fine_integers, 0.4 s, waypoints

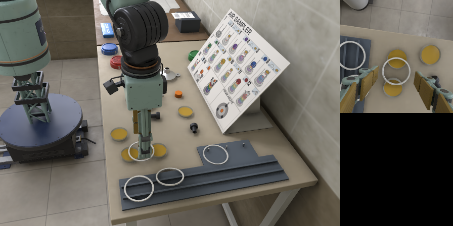R 506 -846 67, 0 0 -100, -1 100 0, 88. Base. Camera 430 -1359 632, 22 72 -66, 97 -23 7
50645,-84591,6693,102,-31406,-35,8756,0,0,0

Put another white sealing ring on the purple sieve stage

50661,-84595,3511,102,-31417,-9,8754,-7,-6,-1
